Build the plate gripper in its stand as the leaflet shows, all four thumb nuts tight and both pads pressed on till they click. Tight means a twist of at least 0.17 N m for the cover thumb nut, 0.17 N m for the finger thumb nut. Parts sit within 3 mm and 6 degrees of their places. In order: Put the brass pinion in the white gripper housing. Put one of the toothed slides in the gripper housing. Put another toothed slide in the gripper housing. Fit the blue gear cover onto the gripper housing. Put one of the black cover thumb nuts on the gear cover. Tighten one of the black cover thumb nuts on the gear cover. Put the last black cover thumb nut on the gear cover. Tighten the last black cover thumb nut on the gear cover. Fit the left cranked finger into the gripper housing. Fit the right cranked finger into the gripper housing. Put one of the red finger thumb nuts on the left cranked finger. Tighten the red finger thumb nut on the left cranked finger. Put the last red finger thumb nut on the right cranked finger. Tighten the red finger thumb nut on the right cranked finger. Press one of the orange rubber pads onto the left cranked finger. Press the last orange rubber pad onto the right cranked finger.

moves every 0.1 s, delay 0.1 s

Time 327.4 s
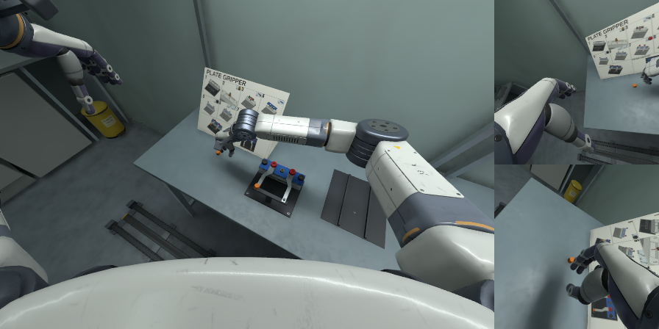C555 R480637361500600499430501572027t515526624i524568626m506568626r490540566l478539560e577578317 L420559339500600500499500400096t515512623i521394624m504394625r487393622l472396602e374570280

R469512539501516500500
R475516530501512500500
R485517519501508500500
R494511509
hold
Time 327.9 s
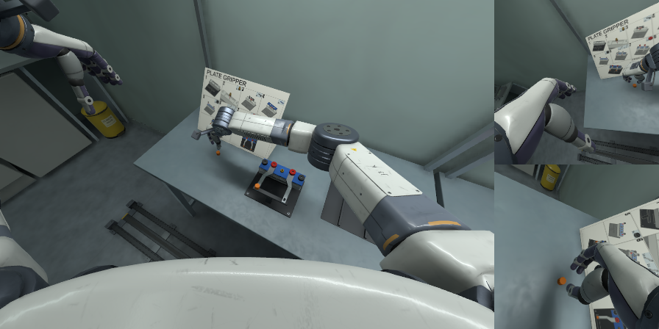C555 R468644376500600499447501585027t515526624i524568626m506568626r490540566l478539560e554581317 L420559339500600500499500400096t515512623i521394624m504394625r487393622l472396602e374571280

R501501500
hold
hold
hold
R500500501
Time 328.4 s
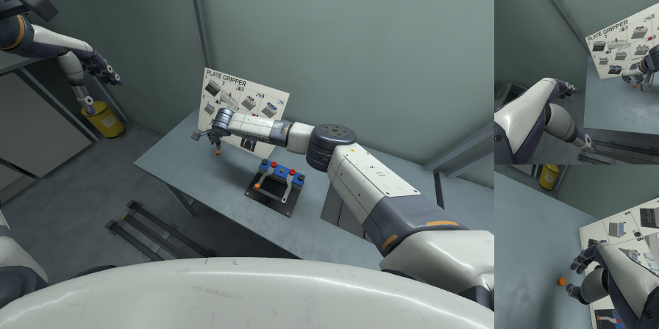C555 R467644377500600500447500585027t515526624i524568626m506568626r490540566l478539560e553582317 L420559339500600500499500400096t515512623i521394624m504394625r487393622l472396602e374571280

R500500501
hold
R499500500
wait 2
R500512500
R500523500501501500500
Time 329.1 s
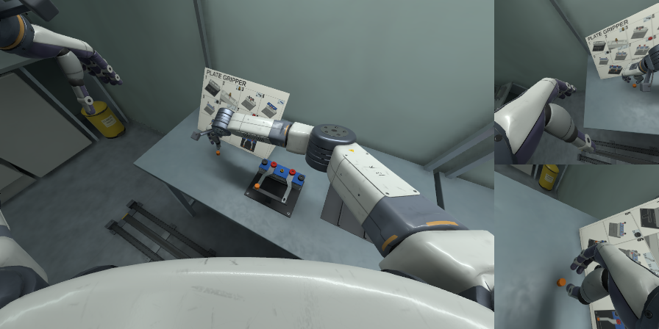C555 R467645377500600500447500585027t515526624i524568626m506568626r490540566l478539560e552582317 L420559339500600500499500400096t515512623i521394624m504394625r487393622l472396602e374571280

R500527499
R499523499
R500520500
R500517500
R500510501
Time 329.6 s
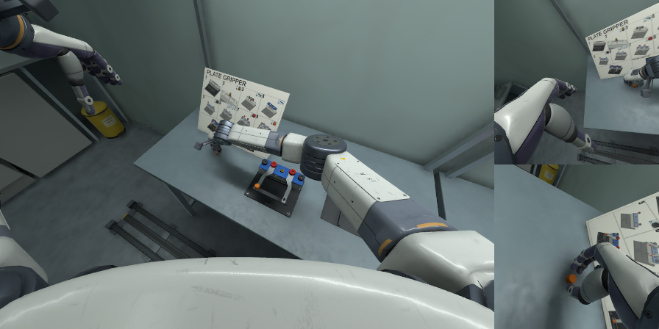C555 R467656377500600500448500585027t515526624i524568626m506568626r490540566l478539560e550588315 L420559339500600500499500400096t515512623i521394624m504394625r487393622l472396602e374571280

R500504500
hold
hold
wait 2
Rt500504501i500495500m500494500
hold
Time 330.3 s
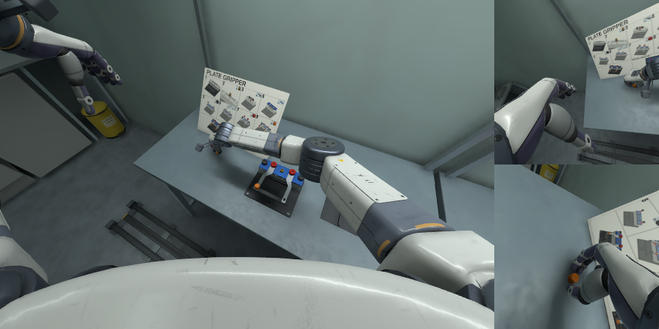C555 R467658377500600501448499585026t515526624i524568626m506568626r490540566l478539560e549589314 L420559339500600500499500400096t515512623i521394624m504394625r487393622l472396602e374571280

Rt500505500i500494500m500494500
Rt500506500i500494500m500494500
Rt500506500i500494500m500494500
Rt500505500i500494500m500494500
Rt500503499i500498499m500498499
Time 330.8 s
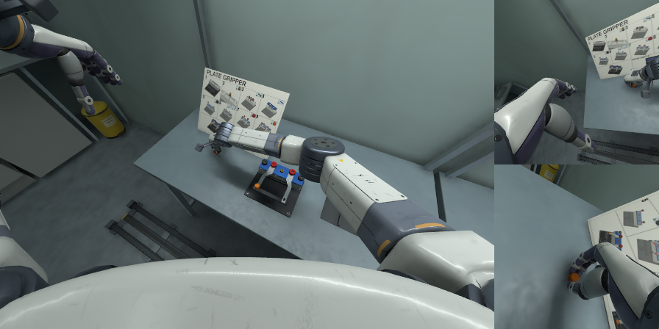C555 R467658377500600501448499585012t515532625i524559626m506559627r490540566l478539560e549589314 L420559339500600500499500400096t515512623i521394624m504394625r487393622l472396602e374571280

Rt501510497i499496498m500495497r500500499l500500499
Rt502517494i499494497m499493495r500500497l501500497
Rt502520493i498492497m499491495
Rr500500497
R500498500i498491497m500491496r500500497l501500498
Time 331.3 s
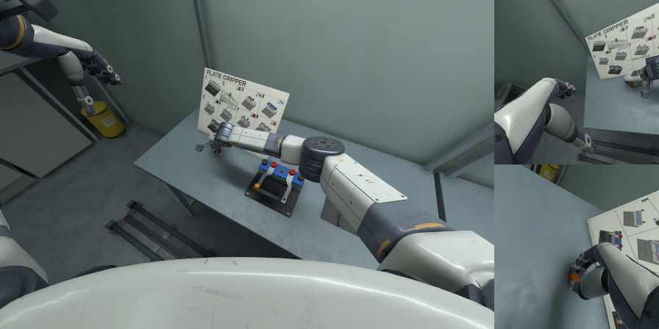C555 R467658377500600501448499585009t515534624i524558625m506558625r490540563l479539557e549589314 L420559339500600500499500400096t515512623i521394624m504394625r487393622l472396602e374571280

R500493500t501517494l500500498
R501479499r500500497l500500498e508487506
R504466496500497500500r500500497l500500498
R516466485500490500500
R529474472499481500500r500501498l500501498
